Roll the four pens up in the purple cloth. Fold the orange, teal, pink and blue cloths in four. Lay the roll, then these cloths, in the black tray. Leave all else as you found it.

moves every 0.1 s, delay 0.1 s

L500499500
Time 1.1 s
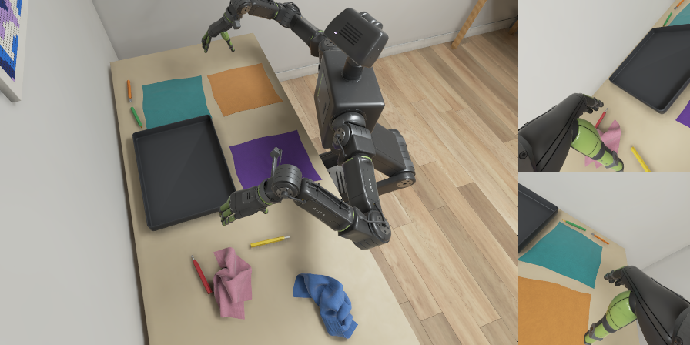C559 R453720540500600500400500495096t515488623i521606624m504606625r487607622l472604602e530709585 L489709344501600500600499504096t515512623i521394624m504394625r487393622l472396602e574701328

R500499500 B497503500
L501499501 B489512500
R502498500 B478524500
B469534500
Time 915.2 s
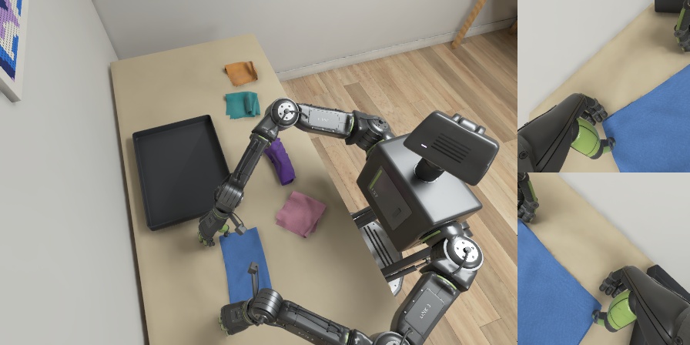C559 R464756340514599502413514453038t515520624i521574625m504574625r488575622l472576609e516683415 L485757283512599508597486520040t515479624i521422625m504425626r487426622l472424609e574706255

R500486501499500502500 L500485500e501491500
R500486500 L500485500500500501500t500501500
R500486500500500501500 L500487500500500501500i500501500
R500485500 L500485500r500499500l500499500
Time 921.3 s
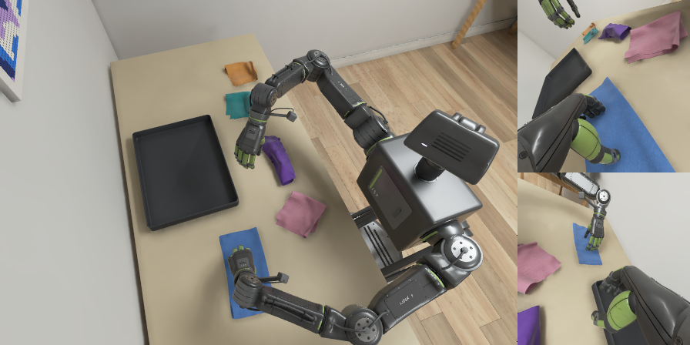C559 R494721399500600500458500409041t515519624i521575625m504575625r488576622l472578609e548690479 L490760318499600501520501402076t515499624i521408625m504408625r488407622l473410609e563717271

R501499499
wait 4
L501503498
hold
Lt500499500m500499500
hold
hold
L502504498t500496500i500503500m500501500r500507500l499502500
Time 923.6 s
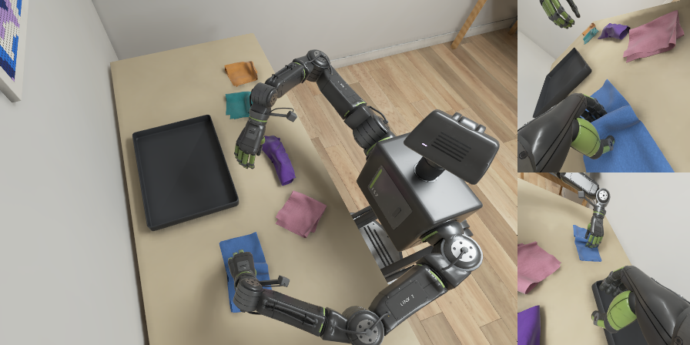C559 R494721399500600500458500409041t515519624i521575625m504575625r488576622l472578609e548690479 L491760315499600502520502402042t515478623i521422625m504420625r487421622l473419609e564718270

L502504496t500506501i500502500m500503500r500503500l500503500
L502504496t500498500m500501500r500505500l500505500
L503505496t501491500i500505500m500501500
L503505496t501484497i500508499m500503499r500503500l500503500
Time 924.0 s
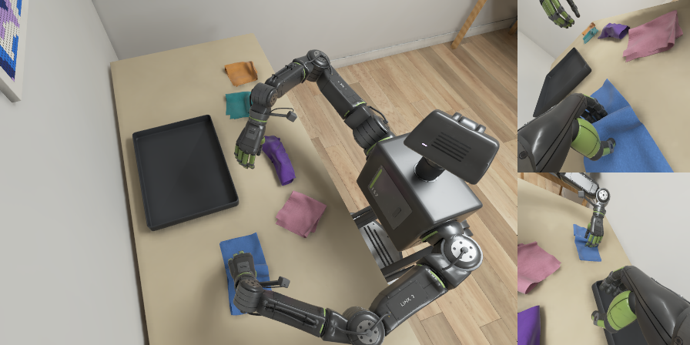C559 R494721398500600500458500409041t515519624i521575625m504575625r488576622l472578609e548690479 L491760314499600501520501402041t515478623i521423625m504422625r487425622l472423609e564718269

L502504497t502482496i500510498m500504499r500502500
L502504497t502484496i500509498m500506499r500503500l500503500
Li500508499m500505500r500504500l500504500
L502503496t500495499m500504500r500504500l500504500
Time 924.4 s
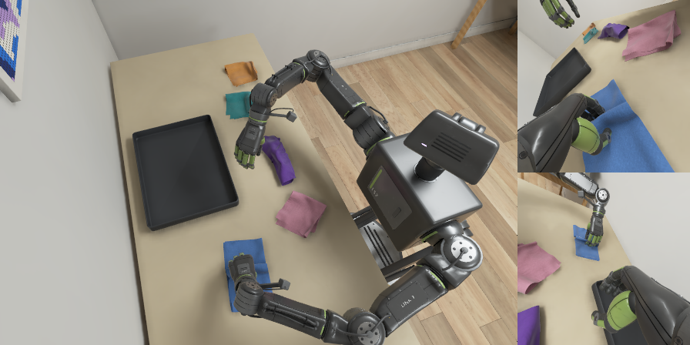C559 R494721398500600500458500409041t515519624i521575625m504575625r488576622l472578609e548690479 L491761313499600502520502402014t517460620i521433623m504428624r487428622l472426609e565718269

L502503496t500496500i500505500m500504500r500504500l500504500
L503503495i500504500m500503500r500504500l500504500
Lt500497500i500504500m500503501r500504500l500504500
L502503496t500497499i500504499m500503500r500504500l500504500
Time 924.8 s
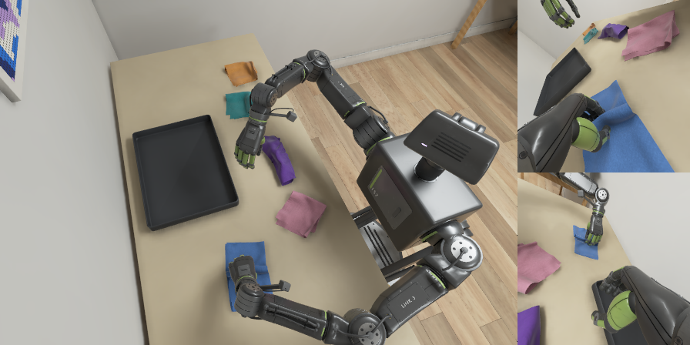C559 R494721398500600500458500409041t515519624i521575625m504575625r488576622l472578609e548690479 L491761313499600502520502402007t517457620i521437623m504432624r487433622l472431609e565718268

L502503496t500496499i500505499m500504500r500503500l500503500
L502503496t500496499r500503500l500503500
L502503496t500496499
L502503496t500495498i499505499m500503500r500502500l500502500
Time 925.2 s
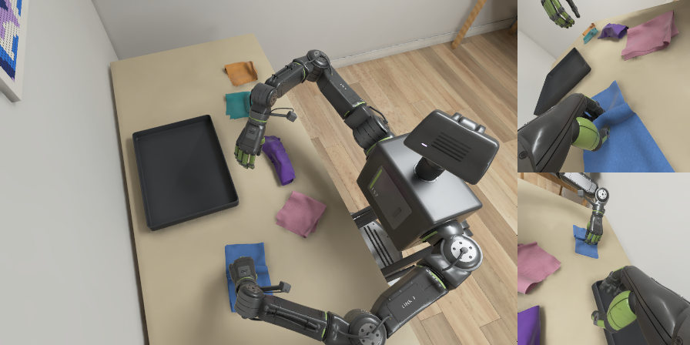C559 R494721398500600500458500409041t515519624i521575625m504575625r488576622l472578609e548690479 L492761312499600502520502402003t516455620i521439623m504435624r487437622l472435609e565718268

L502503495
Ll500501500
L502503496t501495498i500506499m500502500r500501500l500501500
L503503496l500501500
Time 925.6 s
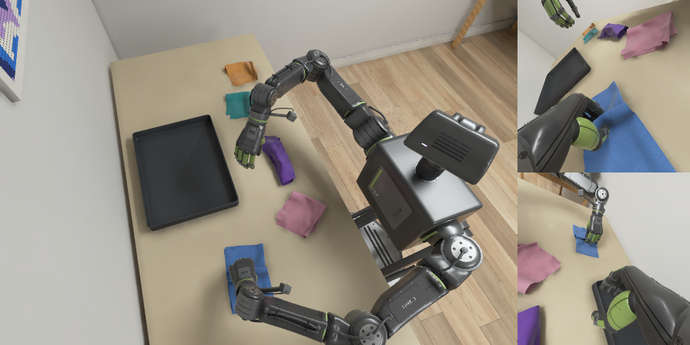C559 R494721398500600500458500409041t515519624i521575625m504575625r488576622l472578609e548690479 L492761311499600502520502402002t516455620i520439623m504437624r488438622l472436609e566718267

L503503495m500502500r500501500l500501500
Lt501494498i500506499r500502500l500501500
Lt501493498m500502500l500501500
Li500507498l500501500
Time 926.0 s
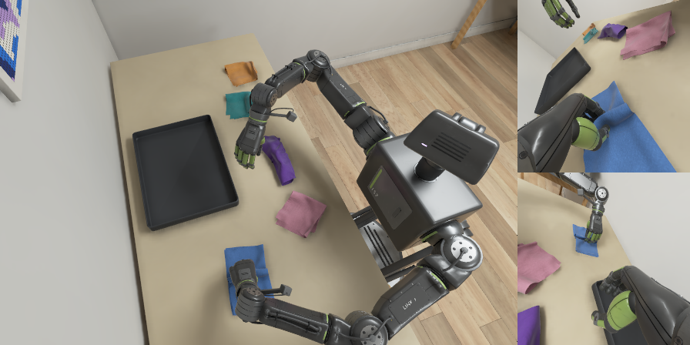C559 R494721398500600500458500409041t515519624i521575625m504575625r488576622l472578609e548690479 L492760310499600502520502402001t516455620i521440624m504438624r488440622l472438609e566718267

Lt501492498m500502500r500501500l500502500
L502504497t501492497i500508498m500502499r500501500
Lm500503499
Lt501492497r500502500l500501500
hold
Li499509497l500501500
Lt501491496m500503499
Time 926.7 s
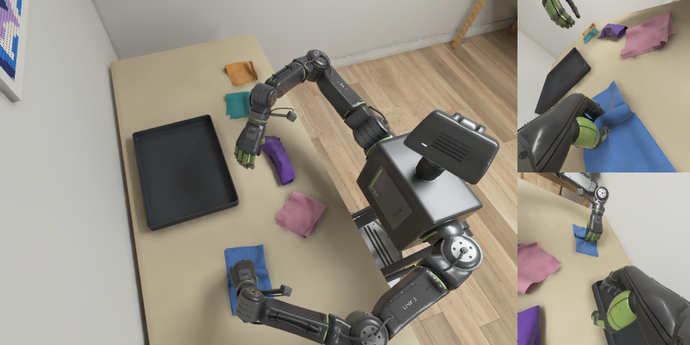C559 R494721398500600500458500409041t515519624i521575625m504575625r488576622l472578609e548690479 L492760310499600502520503402000t516454621i521440625m504439624r488442622l472440609e566718267

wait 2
L501501498
L501498498e498495500
L501493499e499492499
L501488500
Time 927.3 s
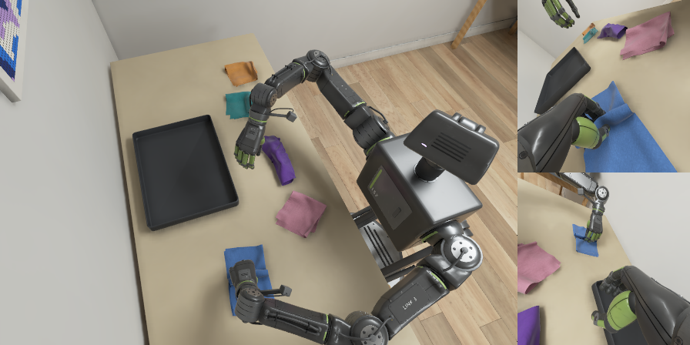C559 R493721398500600500458500409041t515519624i521575625m504575625r488576622l472578609e548690479 L492759309500600502520502402000t516454621i521440625m504440624r488443622l472440609e566717266

L502485500l500501500
L502484500
L501485500
L501485500
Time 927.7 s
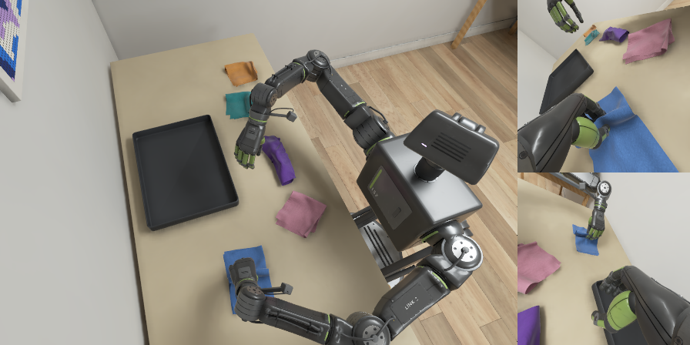C559 R494721398500600500458500409041t515519624i521575625m504575625r488576622l472578609e548690479 L492754309500600502520502402000t516454621i521440625m504440624r488443622l472441609e566714266

L501482499
L502479499
L502477499
L502477499
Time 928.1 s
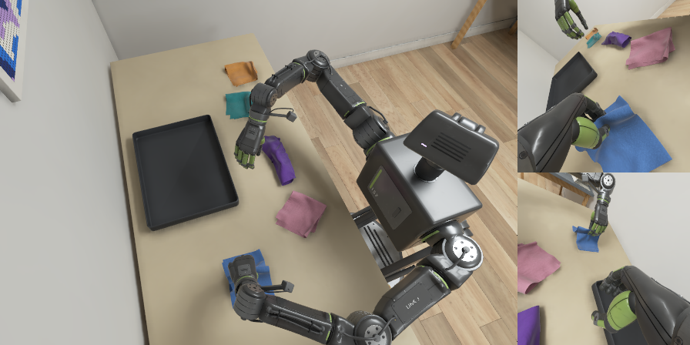C559 R494721398500600500458500409041t515519624i521575625m504575625r488576622l472578609e548690479 L492747309500600502520502402000t516454621i521440625m504440624r488443622l472441609e565711266

L503477498
L504476497
L505475495500501500500
L506474492499503500500
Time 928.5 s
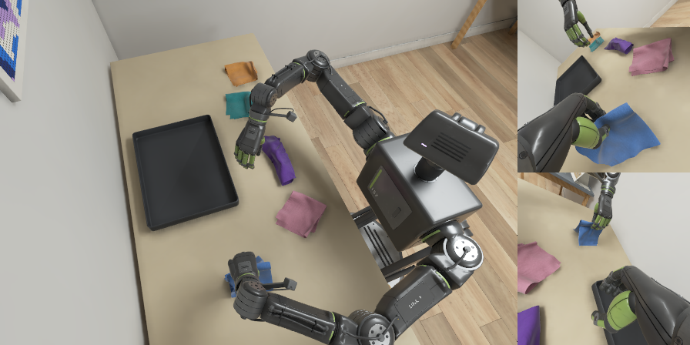C559 R494721398500600500458500409041t515519624i521575625m504575625r488576622l472578609e548690479 L493737308500600501520502402000t516454621i521440625m504440624r488443622l472441609e565706266

L508474488499505500500e501483500
L511476486499507500500e501483499
L514482481499508499500
L517487477500509499500
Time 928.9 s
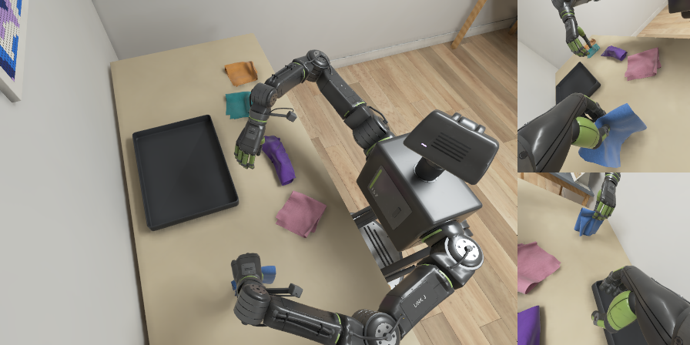C559 R494721398500600500458500409041t515519624i521575625m504575625r488576622l472578609e548690479 L497726302500600500510500401000t516454621i521440625m504440624r488443622l472441609e566699265

L519492474500510500500
L520494473500511500500
L521496473500511500500
L521497474500511500500
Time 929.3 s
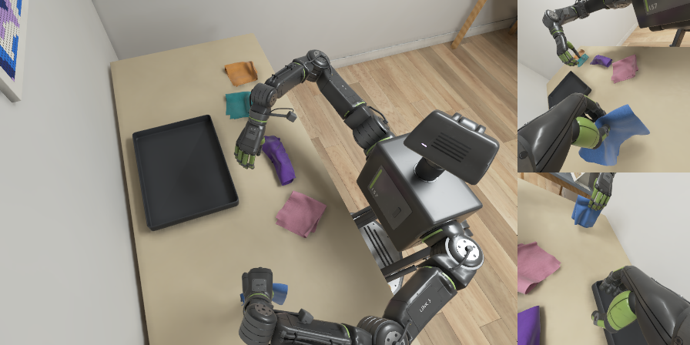C559 R494721398500600500458500409041t515519624i521575625m504575625r488576622l472578609e548690479 L505723290500600500495500400000t516454621i521440625m504440624r488443622l472441609e570699260

L522497474500512500500
L522497475500512500500e511496490
L523499477499512500500e512495489
L524499480499512500500e514493488
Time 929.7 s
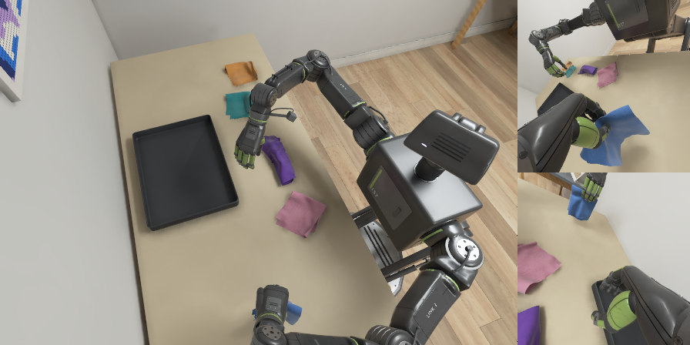C559 R494721398500600500458500409041t515519624i521575625m504575625r488576622l472578609e548690479 L513722281500600500479500402000t516454621i521440625m504440624r488443622l472441609e573698257

L524501484499511500500e516493487
L524502486499511500500e515494488
L525505488499511500500e518497487
L524504491498510501500e518496487
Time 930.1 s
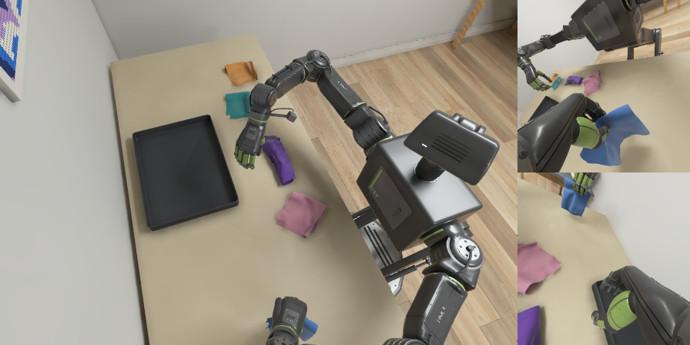C559 R494721398500600500458500409041t515519624i521575625m504575625r488576622l472578609e548690479 L523724274500600499463499407000t516454621i521440625m504440624r488443622l472441609e580696251

L520503494498508501500e515496490
L515504496499505500500e512498493
hold
L503500500500501500500
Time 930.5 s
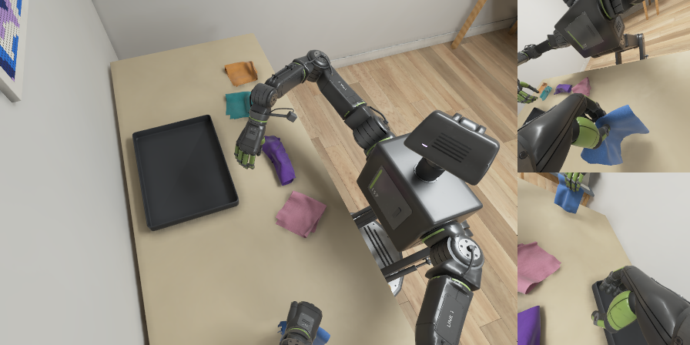C559 R494721398500600500458500409041t515519624i521575625m504575625r488576622l472578609e548690479 L531726271498600497453496412000t516454621i521440625m504440624r488443622l472441609e587694246

hold
L501499500
hold
hold
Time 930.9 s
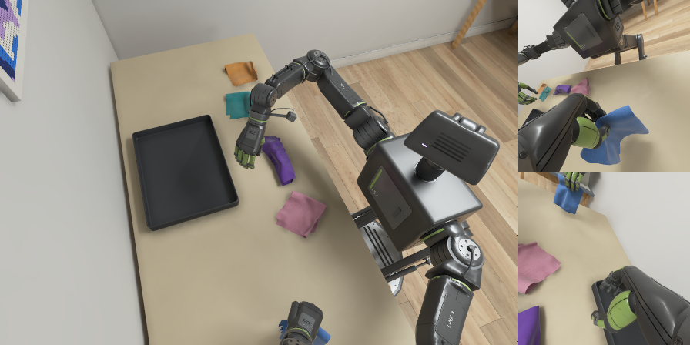C559 R494721398500600500458500409041t515519624i521575625m504575625r488576622l472578609e548690479 L531726271498600497453496412000t516454621i521440625m504440624r488443622l472441609e587694246

hold
hold
hold
hold
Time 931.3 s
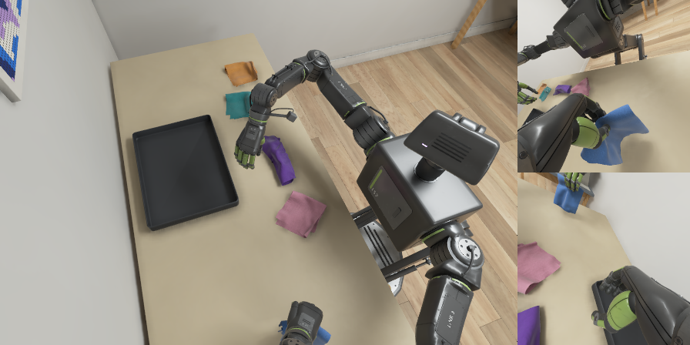C559 R494721398500600500458500409041t515519624i521575625m504575625r488576622l472578609e548690479 L531726271498600497453496412000t516454621i521440625m504440624r488443622l472441609e587694246

hold
hold
hold
hold
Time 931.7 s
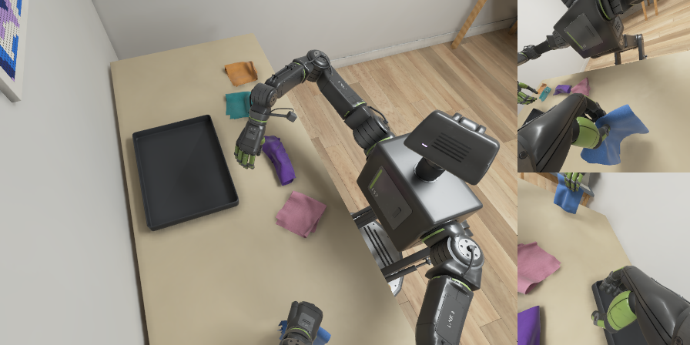C559 R494721398500600500458500409041t515519624i521575625m504575625r488576622l472578609e548690479 L531726271498600497453496412000t516454621i521440625m504440624r488443622l472441609e587694246

hold
hold
hold
hold
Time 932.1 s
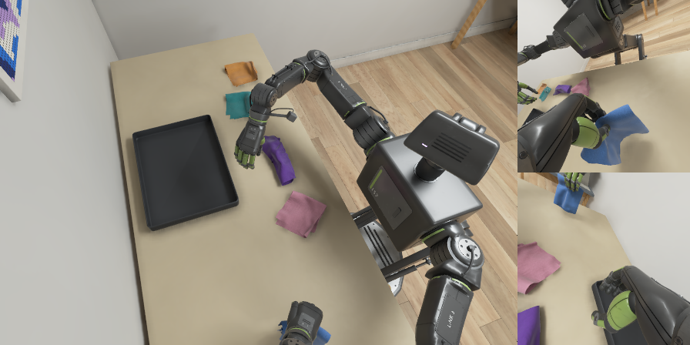C559 R494721398500600500458500409041t515519624i521575625m504575625r488576622l472578609e548690479 L531726271498600497453496412000t516454621i521440625m504440624r488443622l472441609e587694246

hold
L503502503
L505504507499499501500
L507507511498498501500
L509509514497499502500
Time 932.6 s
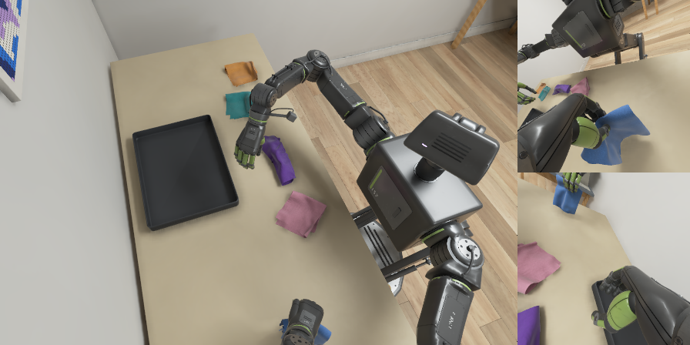C559 R494721398500600500458500409041t515519624i521575625m504575625r488576622l472578609e548690479 L532727273498600496454495412000t516454621i521440625m504440624r488443622l472441609e588695245

L510509516496499502500
L510508516496499502500
L511508517496500502500
L511507517496500502500
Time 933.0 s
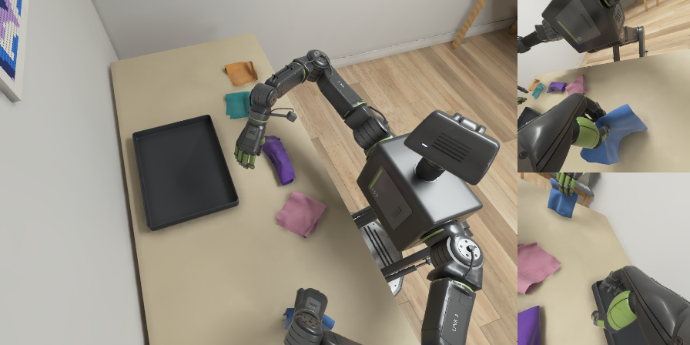C559 R494721398500600500458500409041t515519624i521575625m504575625r488576622l472578609e548690479 L536732280495599489455488412000t516454621i521440625m504440624r488443622l472441609e592696243

L511506518496500502500e505497498
L511505518497500502500
L511503518498500502500
L511503518498500501500
